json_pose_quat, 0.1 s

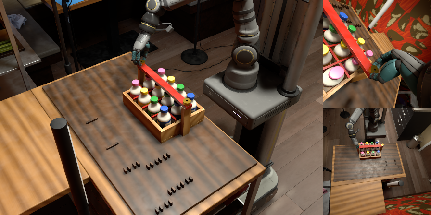R 405 -222 182, 0 0 -100, 97 26 0, 19, tips 10 23 104, 20 55 105, 6 55 105. Base. Camera 994 734 977, -43 -59 -68, -81 58 0
{"arm": {"position": [0.405, -0.222, 0.182], "rotation": [0.000, 0.608, 0.794, 0.002], "gripper": 0.019, "thumb": [0.010, 0.023, 0.104], "index": [0.020, 0.055, 0.105], "middle": [0.006, 0.055, 0.105]}, "base": [0.000, 0.000, 0.000]}

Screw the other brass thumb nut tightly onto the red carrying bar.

{"arm": {"position": [0.405, -0.221, 0.183], "rotation": [0.000, 0.611, 0.791, 0.002], "gripper": 0.021, "thumb": [0.010, 0.022, 0.104], "index": [0.019, 0.056, 0.105], "middle": [0.006, 0.056, 0.105]}}
